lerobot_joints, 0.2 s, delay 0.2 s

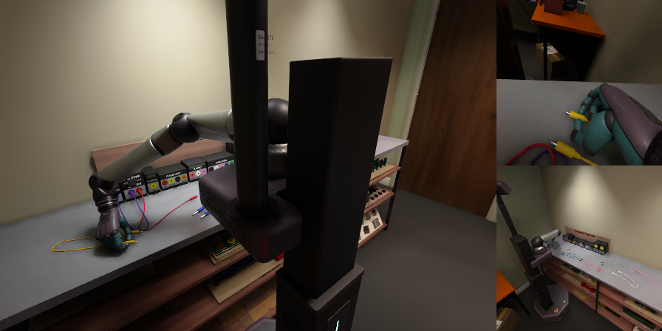R joints -15 98 59 49 -38 83 -95, 398 340 -5, -16 -30 -94, -88 47 0, 0, tips 18 35 105, 19 57 107, 6 43 68, -10 40 60, -21 39 54. Torso joints 807. Base. Camera -328 346 515, 76 -52 -38, -58 -82 -3
{"j1.pos": -14.7, "j2.pos": 98.3, "j3.pos": 59.3, "j4.pos": 49.2, "j5.pos": -37.9, "j6.pos": 83.2, "j7.pos": -94.9, "grip.pos": 0, "thumb_x.pos": 17.9, "thumb_y.pos": 34.8, "thumb_z.pos": 105.3, "index_x.pos": 18.6, "index_y.pos": 56.6, "index_z.pos": 107.0, "middle_x.pos": 6.2, "middle_y.pos": 43.2, "middle_z.pos": 67.8, "ring_x.pos": -9.8, "ring_y.pos": 40.2, "ring_z.pos": 60.1, "little_x.pos": -21.0, "little_y.pos": 39.4, "little_z.pos": 54.2, "t1.pos": 807.5, "forward.pos": 0.0, "left.pos": 0.0, "turn_left.pos": 0.0}

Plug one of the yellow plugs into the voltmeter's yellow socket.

{"j1.pos": -14.3, "j2.pos": 97.6, "j3.pos": 59.3, "j4.pos": 50.1, "j5.pos": -37.8, "j6.pos": 83.2, "j7.pos": -94.5, "grip.pos": 0, "thumb_x.pos": 21.0, "thumb_y.pos": 55.8, "thumb_z.pos": 92.4, "index_x.pos": 23.6, "index_y.pos": 36.4, "index_z.pos": 94.1, "middle_x.pos": 6.3, "middle_y.pos": 44.2, "middle_z.pos": 64.9, "ring_x.pos": -9.7, "ring_y.pos": 42.8, "ring_z.pos": 57.3, "little_x.pos": -21.2, "little_y.pos": 40.5, "little_z.pos": 52.5, "t1.pos": 807.3, "forward.pos": 0.0, "left.pos": -0.1, "turn_left.pos": 0.0}
